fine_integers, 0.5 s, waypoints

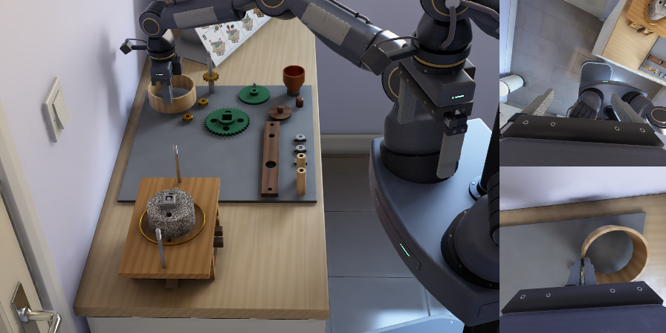R 525 -609 66, 0 0 -100, -30 -95 0, 5. L 268 218 493, 0 0 -100, 0 -100 0, 110. Base. Camera 653 864 1070, -17 -74 -65, -97 25 -4
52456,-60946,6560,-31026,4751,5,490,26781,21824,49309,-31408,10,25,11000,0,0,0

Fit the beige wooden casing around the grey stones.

54816,-45783,18158,-31046,4735,2,0,26760,21886,49305,-31420,10,6,11000,-12,-6,1
